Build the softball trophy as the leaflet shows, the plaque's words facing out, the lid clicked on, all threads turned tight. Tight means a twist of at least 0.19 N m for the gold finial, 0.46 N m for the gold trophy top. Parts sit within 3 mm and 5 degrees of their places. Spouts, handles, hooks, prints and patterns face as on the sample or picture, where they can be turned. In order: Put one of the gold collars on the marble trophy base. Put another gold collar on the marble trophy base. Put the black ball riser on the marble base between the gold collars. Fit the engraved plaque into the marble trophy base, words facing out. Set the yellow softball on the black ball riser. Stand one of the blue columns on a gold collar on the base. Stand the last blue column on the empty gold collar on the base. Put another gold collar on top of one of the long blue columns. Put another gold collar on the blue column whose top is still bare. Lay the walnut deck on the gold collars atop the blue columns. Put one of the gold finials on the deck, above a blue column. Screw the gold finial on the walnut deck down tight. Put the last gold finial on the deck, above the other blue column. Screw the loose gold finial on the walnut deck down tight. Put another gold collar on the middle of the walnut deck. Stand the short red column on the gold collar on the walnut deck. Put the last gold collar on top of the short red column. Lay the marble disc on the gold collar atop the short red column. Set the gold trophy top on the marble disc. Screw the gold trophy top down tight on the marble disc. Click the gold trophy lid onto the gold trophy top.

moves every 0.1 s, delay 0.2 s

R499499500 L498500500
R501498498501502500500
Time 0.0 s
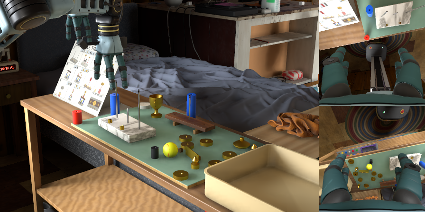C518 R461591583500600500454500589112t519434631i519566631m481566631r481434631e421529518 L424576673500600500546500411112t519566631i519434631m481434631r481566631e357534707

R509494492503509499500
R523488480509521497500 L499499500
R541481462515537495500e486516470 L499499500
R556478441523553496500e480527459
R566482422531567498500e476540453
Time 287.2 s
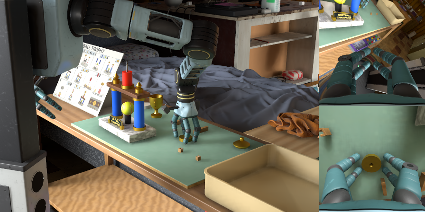C518 R520657635500600500453500589049t519468631i519532631m481533631r481467631e526560571 L406632631580550465492451413005t519511631i519490631m481488631r481511631e297565644

Rt500505500m500495500r500505500
Rt500505500i500496500m500495500r500505500
Rt500505500i500496500m500495500r500505500
Rt500505500i500496500m500495500r500505500
Rt500505500i500496500m500499500r500505500
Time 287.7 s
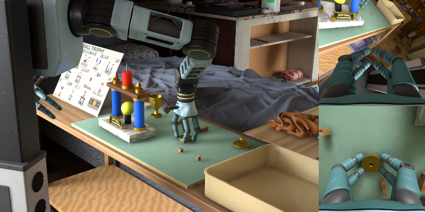C518 R520657635500600500453500589034t519476631i519526631m481525631r481475631e526560571 L406632631580550465492451413005t519511631i519490631m481488631r481511631e297565644

Rt500499500i500496500r500501500
Rt500502499m500494498r500504499
Rt500507497i500490497m500486496r500511496
Rt500513495i500484494m500480493r500519493
Rt499514495i500482493m500479492r500521492
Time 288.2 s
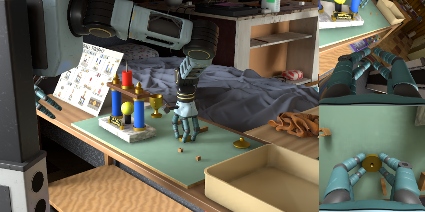C518 R520657635500600500453500589028t519478631i519522631m481524632r481477631e526560571 L406632631580550465492451413005t519511631i519490631m481488631r481511631e297565644

R500498500t499512496m500480493r500519493
R500489500
R499478500
R498460500
R497446500
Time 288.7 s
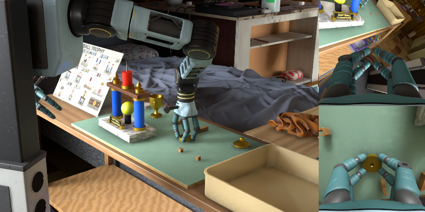C518 R520656635500600500453500589023t519481630i519520630m481522631r481480631e526559571 L406632631580550465492451413005t519511631i519490631m481488631r481511631e297565644

R493434502
R488429504499501500500
R482427506
R476428509499502500500
R469431512
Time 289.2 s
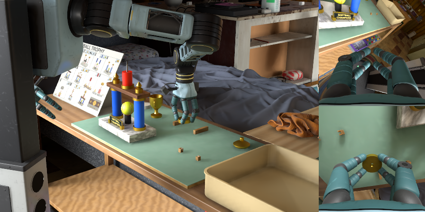C518 R519637636500600501454500589023t519481630i519520630m481522631r481480631e528553565 L406632631580550465492451413005t519511631i519490631m481488631r481511631e297565644

R463434515500503500500e501488516
R456438518
R451443521500503500500
R447448523499503500500
R443453524499504500500
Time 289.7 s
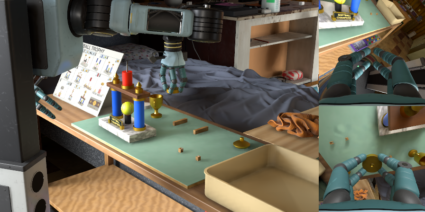C518 R508612641501600501456500590023t519481630i519520630m481522631r481480631e529548567 L406632631580550465492451413005t519511631i519490631m481488631r481511631e297565644

R441456525500504501500
R440459525500504501500e486491554
R441461524500504501500
R444464523500504500500
R453475519
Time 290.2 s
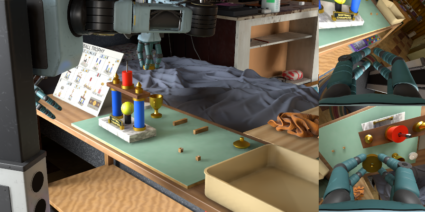C518 R487594650501600500461500592023t519481630i519520630m481522631r481480630e526546585 L406632631580550465492451413005t519511631i519490631m481488631r481511631e297565644

R464487515501502500500
R477503508
R487512504
R495514501
hold
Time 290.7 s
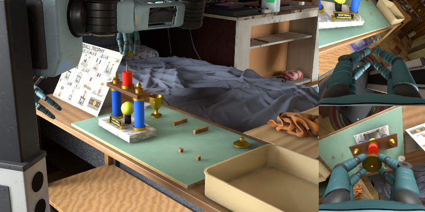C518 R470585658501600500464500593023t519481630i519520630m481522631r481480630e519543601 L406632632580549465492451413005t519511631i519490631m481488631r481511631e297565644

R499504499
hold
hold
hold
hold
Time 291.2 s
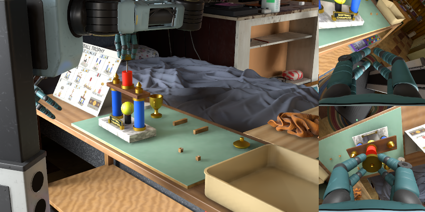C518 R468589658500600500464500593023t519481630i519520630m481522631r481480631e518545602 L406632631580550465492451413005t519511631i519490631m481488631r481511631e297565644

hold
R501500499
Rt500510497i500482493r500519493
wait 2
R501502497
R501506497501500500500
R501509497
R501512498
R501515498
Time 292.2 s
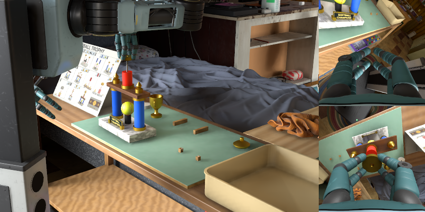C518 R468589658500600501464500593023t519481630i519520630m481522631r481480631e519545601 L406632631580550465492451413005t519511631i519490631m481488631r481511631e297565644

R500518499
R500520499
R500519499
R500517498
R500513498
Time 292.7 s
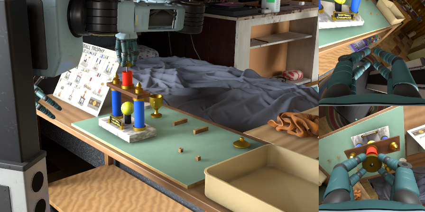C518 R469595658500600501464499593023t519481630i519520630m481522631r481480631e519548600 L406632631580550465492451413005t519511631i519490631m481488631r481511631e297565644

hold
hold
R500502499
hold
R500500499
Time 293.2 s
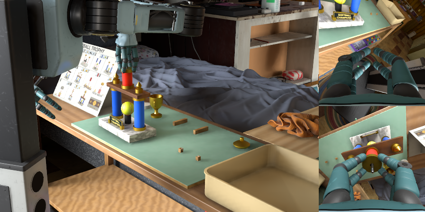C518 R469600658500600501464499593023t519481630i519520630m481522631r481480631e519550600 L406632632580550465492451413005t519511631i519490631m481488631r481511631e297565644

hold
Rt499508498i500486495m500485495r500515495
Rt500503500i500495499m500495499r500505499
Rt500499500i500501500m500501500r500499500
Rt500497500i500503500m500503500r500497500
Rt500495500i500505500m500505500r500495500
Rt500489500i500510500m500509500r500490500
Rt499489500i500511500m500510500r500490500
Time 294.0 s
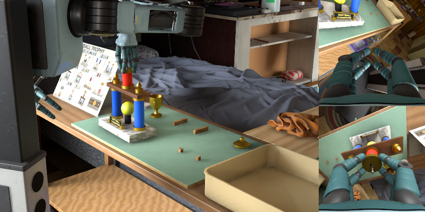C518 R469600658500600501464499593027t519479630i519522631m481524631r481477631e519550600 L406632631580550465492451413005t519511631i519490631m481488631r481511631e297565644

Rt499493500i500506500m500505500r500494500
hold
Rt500500501
R500498499
R501492500
R503484501
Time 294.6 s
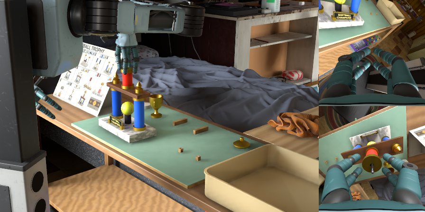C518 R469600658500600501464499593048t519468631i519532631m481533631r481468631e519550600 L406632631580550465492451413005t519511631i519490631m481488631r481511631e297565644

R512478507
R522474513e501487500
R533472520e501486500
R538470523e501485500
R536474521
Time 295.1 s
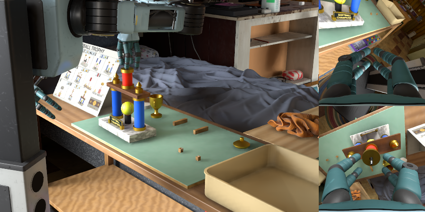C518 R471595660500600501464499593048t519468631i519532631m481533631r481468631e519548600 L406632631580550465492451413005t519511631i519490631m481488631r481511631e297565644

R528479516
R518486510
hold
hold
hold
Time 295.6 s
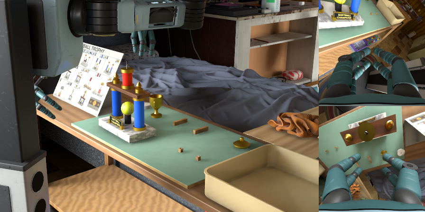C518 R483586667500600501464499593048t519468631i519532631m481533631r481468631e519543600 L406632631580550465492451413005t519511631i519490631m481488631r481511631e297565644

hold
hold
B502502505
B506508518
B512516536
B517523553
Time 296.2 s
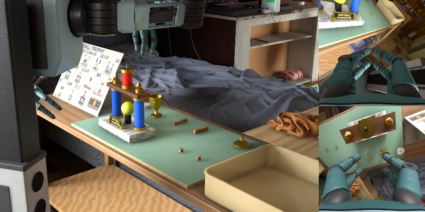C518 R484585668500600501464499593048t519468631i519532631m481533631r481468631e519543601 L406632632580550465493451413005t519511631i519490631m481488631r481511631e297565643

B520527562
B520528563
R499499498 B518525556
B514518543
B508510524
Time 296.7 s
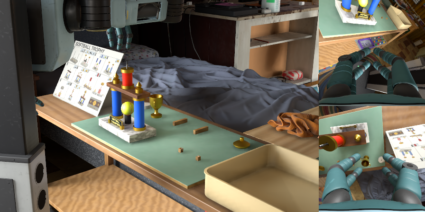C518 R456586694500600501448499585048t519468631i519532631m481532631r481468631e503543633 L386632644585549480508451413005t519511631i519490631m481488631r481511631e277565635

hold
hold
hold
hold
hold
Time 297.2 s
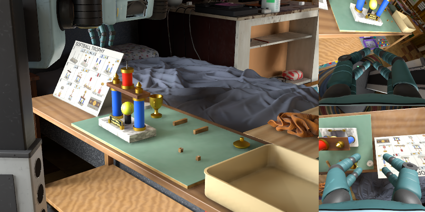C518 R442585702500600501441499581048t519468631i519532631m481532631r481468631e494543646 L377632647586550487515451414005t519511631i519490631m481488631r481511631e268565630

hold
hold
hold
hold
hold
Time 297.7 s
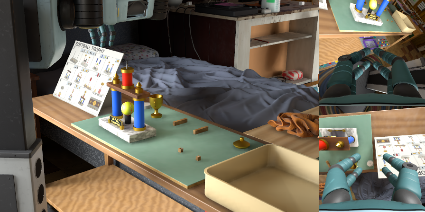C518 R442585703500600501441499581048t519468631i519532631m481532631r481468631e494543646 L376632647586549487515451414005t519511631i519490631m481488631r481511631e268565630

hold
R505501498499504501500t500493500i500507501m500507500r500493500
R512504497498508503500t500489500i500511501m500510500r500489500
R523507496497515505500
R533511495496521507500m500506500
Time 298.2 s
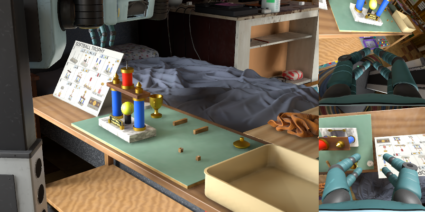C518 R443585703500600501442499581050t519467631i519533631m481533631r481467631e494543646 L377632647586550487515451414005t519511631i519490631m481488631r481511631e268565630

R544515496495529510500
R551518498495535513500
R554521502496540515500
R554522507498543516500
R550523514499544516500
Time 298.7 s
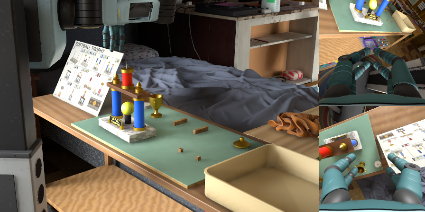C518 R454590702490599497467499594069t519457631i519542632m481542631r481458631e500546639 L377632647586550487515451414005t519511631i519490631m481488631r481511631e268565630

R545523521501544517500
R538523530503544516500
R531524538505544516500e502507494
R522528544507541514500
R516536546508538512500
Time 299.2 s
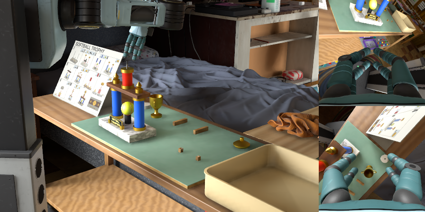C518 R472598708469595507523500597069t519457631i519543632m481543631r481457631e506549629 L377632647586550487515451414005t519511631i519490631m481488631r481511631e268565630

R510547541507531509500
R506558534506524507500
R503566524505517505500
R501570516505512503500
R500570509504508501500
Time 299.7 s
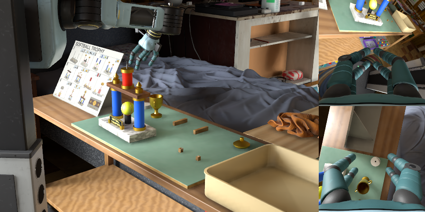C518 R479613724463588530565501576069t519457631i519543632m481543631r481457631e504555631 L377632647586550487515451414005t519511631i519490631m481488631r481511631e268565630

R499567505
R498555502
R497542500
R498526499
R498513499
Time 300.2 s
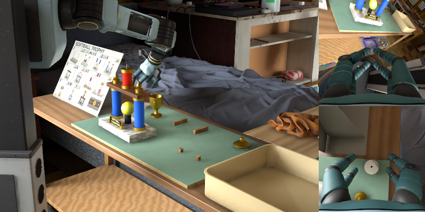C518 R480638729464585538573500568069t519457631i519543632m481543631r481457631e497566636 L377632647586550487515451414005t519511631i519490631m481488631r481511631e268565630

R499505499500500500500
hold
hold
hold
R499506499
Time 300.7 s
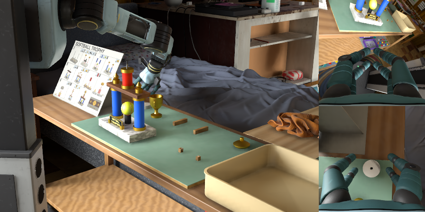C518 R480645729464585538573500568069t519457631i519543632m481543631r481457631e495569637 L377632647586550487515451414005t519511631i519490631m481488631r481511631e268565630

R498513499
R498520499
R498523499
R498521499
R499517499500501499500
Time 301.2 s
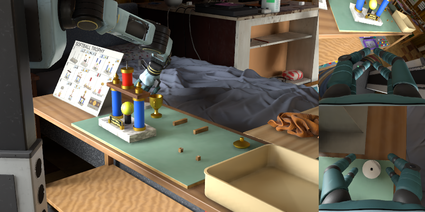C518 R479648729464585538573500568069t519457631i519543632m481543631r481457631e493571638 L377632647586550487515451414005t519511631i519490631m481488631r481511631e268565630

R499511499
R499506498
hold
R500500498500500500500
hold
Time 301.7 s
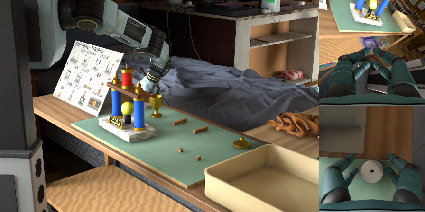C518 R479654730465585538573500568069t519457631i519543632m481543631r481457631e489574640 L377632647586550487515451414005t519511631i519490631m481488631r481511631e268565630

R500499499
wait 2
Rt500505500i500495500m500494500r500505500
Rt500511500i500490500m500490500
Rm500490500r500505500
Rt500505500i500496500m500495500r500505500
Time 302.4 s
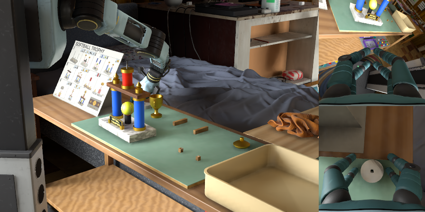C518 R479655729465585538573500568065t519460631i519541632m481540631r481459631e489574640 L377632647586550487515451414005t519511631i519490631m481488631r481511631e268565630

Rt500502500i500497500m500497500r500505500
Rm500500499r500505500
R499497499t500503499i500495499m500495499e501496502
R500489499t500508498i500488498m500488498r500510499
R500477499t499500500i500499500m500497500r500503500
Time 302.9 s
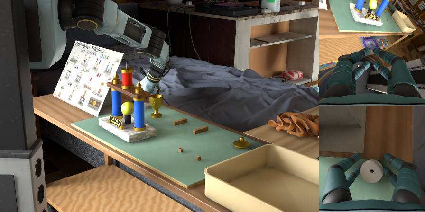C518 R479655729465585538573500568050t519468631i519533632m481534631r481465631e489574640 L377632647586550487515451414005t519511631i519490631m481488631r481511631e268565630

R500459497500499500500t500497500
R499444494500497500500t500496501r500504500
R497434485500492500500i500503500m500498500
R496431477500487500500r500505500
R494437467500481500500m500497500
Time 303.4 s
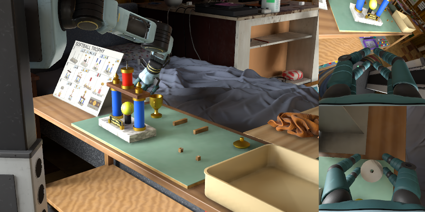C518 R479643729464585538572500569047t519468631i519531631m481534631r481466631e495569637 L377632647586550487515451414005t519511631i519490631m481488631r481511631e268565630

R493445459500477500500m500496500e524474473
R492454455500474501500r500505499e520478474
R492460453500473501500e517479475
R492463452499472501500m500495499
R492465452499472501500m500494499r500505499
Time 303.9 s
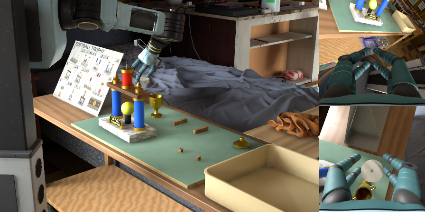C518 R477622716457586528553499585048t519468631i519532631m481534632r481467631e506558627 L377632647586550487515451414005t519511631i519490631m481488631r481511631e268565630

R492465452499472501500
R491465452499472501500m500494499
R491465452500472500500r500506499
R491465452500472500500m500493499
R491465452500472500500
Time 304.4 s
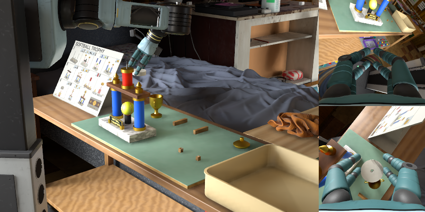C518 R474609698449585511521500598048t519468631i519532631m481534631r481467631e511552617 L377632647586550487515451414005t519511631i519490631m481488631r481511631e268565630

R491465453499472501500r500507499
R491465453499472501500m500493499
R491465453499472501500m500492499
R491465452499472500500
R491466452499472500500r500508499
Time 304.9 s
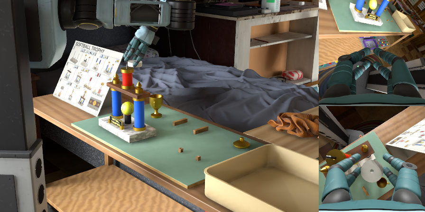C518 R470596680448585493486499599048t519468631i519532631m481534631r481467631e513547609 L377632647586550487515451414005t519511631i519490631m481488631r481511631e268565630

R491466453499473500500
R491469456499474500500m500492499
R492478462499478500500m500491499
R494489470499482500500
R496503480499488501500r500509499
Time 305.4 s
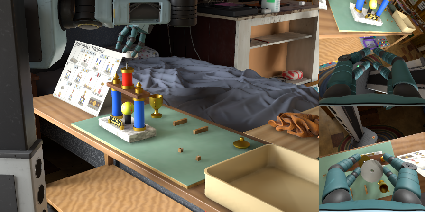C518 R467584662454586476453500588048t519468631i519532631m481533631r481467631e514543603 L377632647586550487515451414005t519511631i519490631m481488631r481511631e268565631

R498512489
R499513494m500491498
hold
Rr500510498
R499501499m500490498
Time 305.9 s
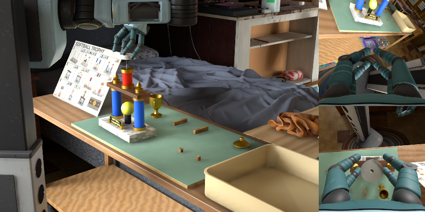C518 R466586656457585469442500581048t519468631i519532631m481533631r481467631e514542600 L377632647586550487515451414005t519511631i519490631m481488631r481511631e268565631

hold
hold
hold
R498499499503500497500r500511498
R496500499504500494500
R496503498504500494500
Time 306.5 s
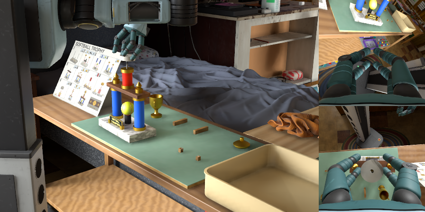C518 R466586656457585469442500581048t519468631i519532631m481533631r481467631e514542600 L377632647586550487515451414005t519511631i519490631m481488631r481511631e268565631

R497507498503500495500m500489499
R498510499
R499512499r500512498
R499513499
R500513499m500489498
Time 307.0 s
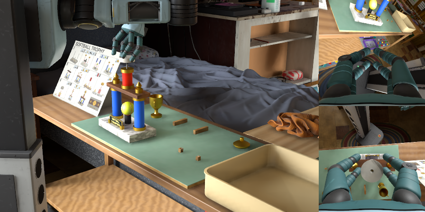C518 R466588656462589473442500581048t519468631i519532631m481533631r481467631e514542600 L377632647586550487515451414005t519511631i519490631m481488631r481511631e268565631

R500512499
R500511499m500488498
R499508499
Rr500513498
hold
